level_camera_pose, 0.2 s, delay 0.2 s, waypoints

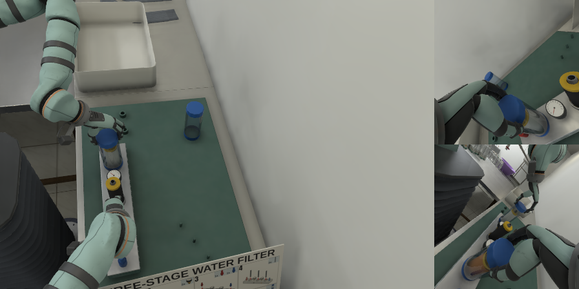R -138 792 304, 0 100 0, -16 0 99, 50, tips 13 9 105, 18 72 105, 4 71 105. L -200 786 541, 0 100 1, -90 0 -43, 50, tips 12 -8 105, 18 -71 105, 3 -72 105. Base. Camera 985, 11 81 57, 99 -14 0
R466698326500600500484500599050t500500500i500500500m500500500 L450697385500600501410500457050t500500500i500500500m500500500 B500500500

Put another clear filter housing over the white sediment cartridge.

R466698326500600500485500599036t498521497i500485499m500490499 L450698385500600501410500457036t501477496i499515498m500509498
